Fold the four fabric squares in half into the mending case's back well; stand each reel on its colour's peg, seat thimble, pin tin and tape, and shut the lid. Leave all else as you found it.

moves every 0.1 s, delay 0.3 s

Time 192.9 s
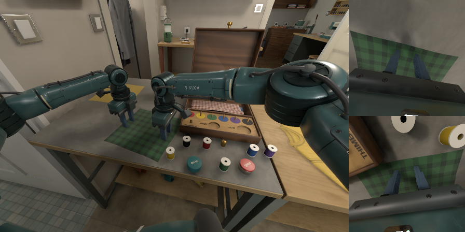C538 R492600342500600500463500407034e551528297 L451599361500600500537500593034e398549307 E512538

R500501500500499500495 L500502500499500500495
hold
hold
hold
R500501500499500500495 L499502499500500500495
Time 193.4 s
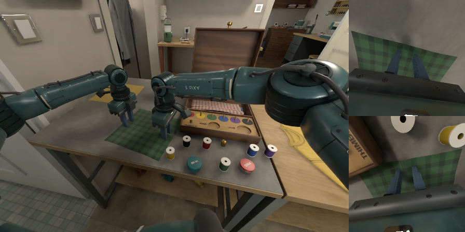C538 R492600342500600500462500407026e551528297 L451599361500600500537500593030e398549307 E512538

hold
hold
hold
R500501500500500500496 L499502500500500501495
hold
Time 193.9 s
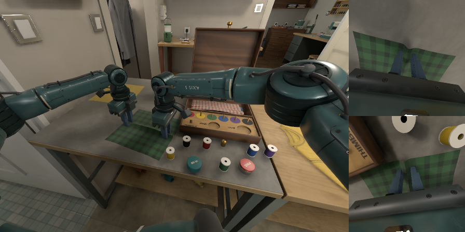C538 R492600342500600500463500407020e550528297 L451599361501600500537499593020e398549307 E512538

L500502500
hold
R500501500500501501492 L500502500499500500492
R500501500500501501492 L500502500499500500492
R500501500500500500500
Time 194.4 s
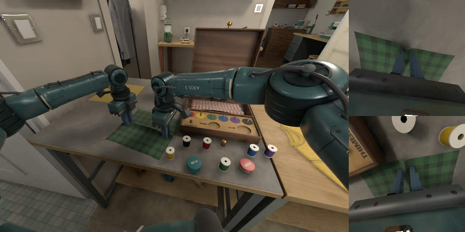C538 R492600342500600500463500407016e550528297 L451599361500600501537500593015e398549307 E512538

R500501500500500500495 L499502500500500500495
hold
hold
hold
hold
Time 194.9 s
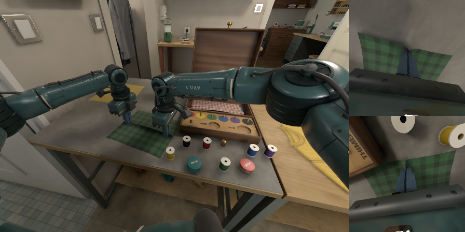C538 R492600342500600500462500407002e551528297 L451599361500600500537500593001e398549307 E512538

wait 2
R500497501500499499500 L499498499
R499493502500498499500 L498494498500498500500
R499489502500497500500 L498490498500497500500
R500487502500496501500 L499487498500497500500
R500486503500496500500 L499485498500497500500
R500485503500496500500 L498484497500496500500
R499484503500496500500 L498484496500496500500
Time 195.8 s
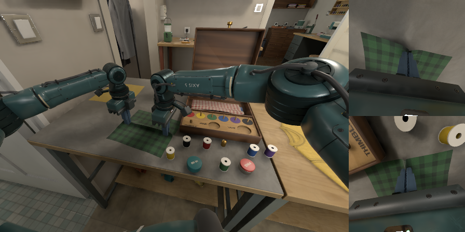C538 R492598343500600500465500406002e550527297 L450597360500600500535500594001e398548306 E512538

R500483504500496500500 L498484497500496500500
R499484503500496500500 L498484497500496500500
R499485502500496500500 L498485497500496500500
R499486503500497500500 L498486497500496500500
R500487502500497500500 L498487497500497500500
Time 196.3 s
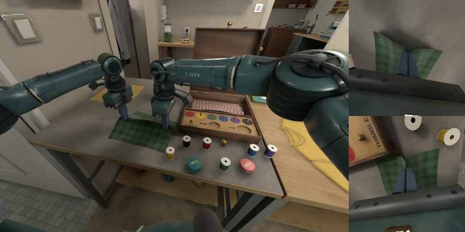C538 R492590344500600500472500404002e549524296 L449589358500600500529500596001e397546306 E512538

R500488502500497500500 L498489498500497500500
R500490502500497500500 L499491498
L500495499499498500500
L500498500
R500500500 L500500500500500500500
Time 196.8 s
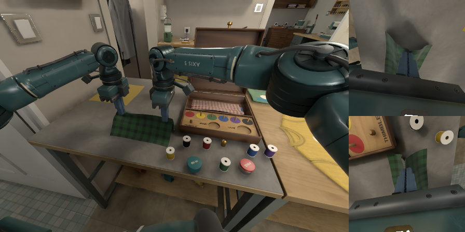C538 R492582346500600500478500403002e548522295 L448581357500600500522500597001e396544305 E512538

L500500500
hold
hold
hold
R501496501 L501496501
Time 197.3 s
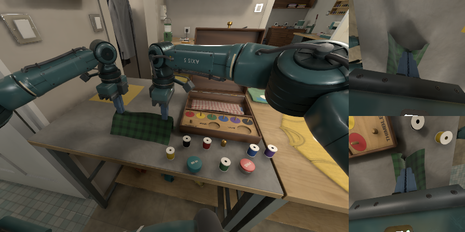C538 R492581346500600500479500402002e548522295 L448580357500600500521500598001e396543305 E512538

R503491502501500500500 L502491502501500500500
R504487502 L503487502
R504485502501500500500 L503485503501500500500e503492502
R504484503501500499500 L504484503501500500500e503490502
R504482503502500499500 L504482503502500500500
R504482503 L504483503
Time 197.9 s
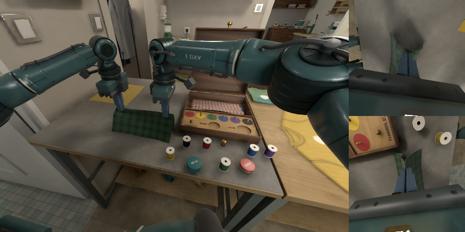C538 R493578346500600501479501402002e548520294 L449577357500600501521499598001e397542306 E512538

R505482503501500500500 L504483504501500500500e505489502
R505483503501500500500 L504483504501500500500e504487501
R504484502 L503483503502500500500e504488501
R504486502501500500500 L503486502e503488500
R503490502 L502490502e502492500
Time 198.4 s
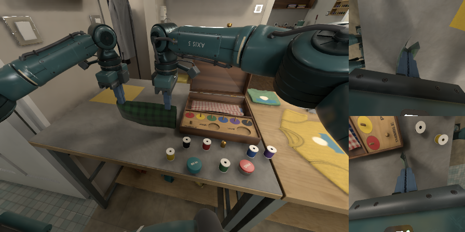C538 R495571348501600503479503402002e548517293 L451570359501600503521497598001e400538307 E512538

R502493502501500499500 L501493502e501496500
Le501497500
hold
L500500500
hold
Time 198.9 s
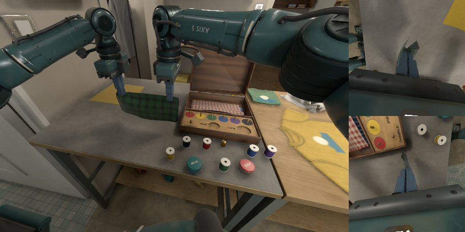C538 R497563349501600504479505402002e548514292 L453562360501600505522495598001e401532308 E512538

hold
hold
hold
hold
R506498501501500500500 L505498501501500499500
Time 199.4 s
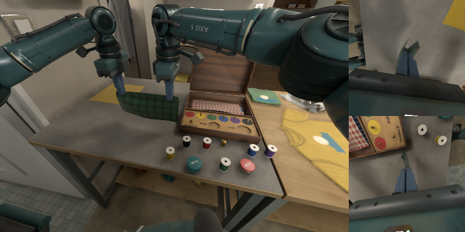C538 R497562349502600505479505402002e548513292 L453561360501600505521495598001e401531308 E512538

R511495502502500500500 L510496503502500499500
R516493504502500500500 L515494504503500500500
R517493505502500500500 L516493504503499500500
R518493505503500499500 L518492505503499499500
R519492505503500499500 L519492505503500499500
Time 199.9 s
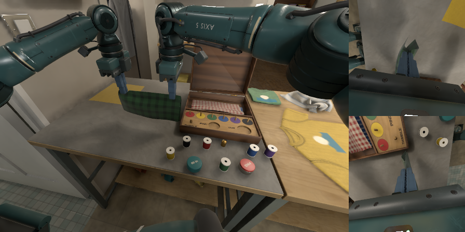C538 R499561350502600506479507402002e550512292 L455560360502600506522494597001e402531308 E512538

R522492506503500499500 L521492506503500500500
R523493507504500499500 L522493507504500499500
R525493508504500499500 L524494508504500499500
R526494508504500499500 L525494508505500499500
R528496509505500499500 L527496509505500499500
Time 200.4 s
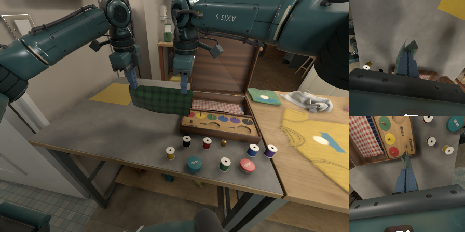C538 R509557352502599511479511403002e558509291 L464557363502599511521489597001e409529312 E512538

R529498510505500498500 L528497510505500499500
R531498511505500498500 L531499511506500499500
R534499511506500499500 L534499511506500499500e524495507
R537499512507500499500 L536499512507500499500e525494506
R539499513507500498500 L538498513508500499500e528495506
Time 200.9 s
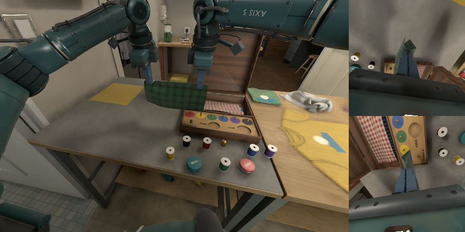C538 R524555358505598520479521404002e569507288 L480554368505598520520480596001e419527316 E512538

R540499514507500498500 L539499515508500498500e529497505
R540498515507500498500 L539500516508500498500
R539499515508500498500 L538499516508500498500
R537499516508501498500 L536499517508500499500
R534499517508501498500 L534499518508500499500
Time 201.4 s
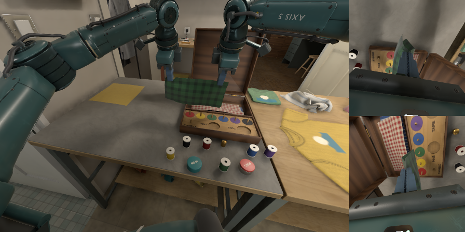C538 R542554364506595531480531407002e582507285 L498554374507595531520468593001e433525319 E512538

R532499518507500498500 L531500519508500499500
R528500519507500498500 L526500520508500498500
R524501521507500498500 L523501521508500498500
R522504522508500498500 L521503523508500498500
R522506523508500499500 L521506524508501499500
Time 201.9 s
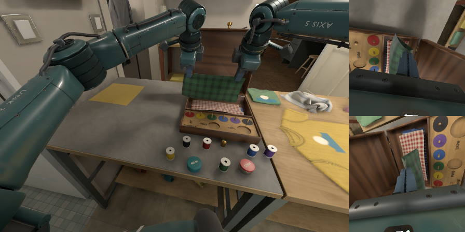C538 R561554372509590543481544412002e591509282 L517553383509590543519456588001e451524320 E512538

R521508523507501499500 L519508524507500499500
R519508522507501498500 L517509523507500499500
R514509520506500498500 L513509521507500499500
R511509517506500499500 L509509518506500499500
R507508514505500499500e497505504 L505509515505500499500
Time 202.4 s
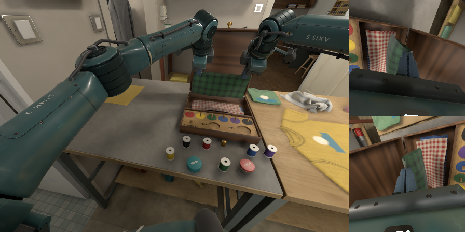C538 R573556384511583555482556419002e593514283 L529555394512583555518444581001e465527318 E512538

R505507511504500499500 L503508513504500499500
R503507509503500499500 L501507511503500499500
R502508508503501499500 L501507509503500499500
R502507508503501499500 L500507508503500500500
R501506506 L500507507
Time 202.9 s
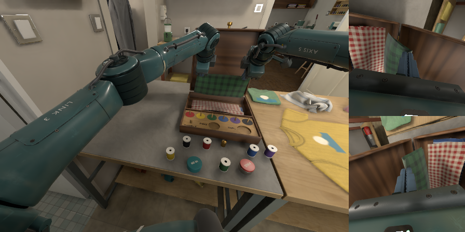C538 R578561393513577563484564425002e592518286 L534560403514577563516436575001e474531316 E512538

R502506505502500500500 L500507505502499500500
R502506504 L500506504
R501505502501500499500 L500506503502500500500
R501504501501500499500 L500505502
R500503501
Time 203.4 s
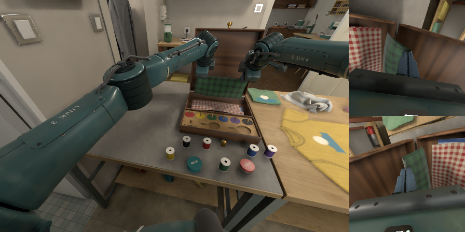C538 R579565397514574566484567428002e591521287 L535564407514574566516433572001e477533315 E512538

hold
L499500500
hold
hold
hold
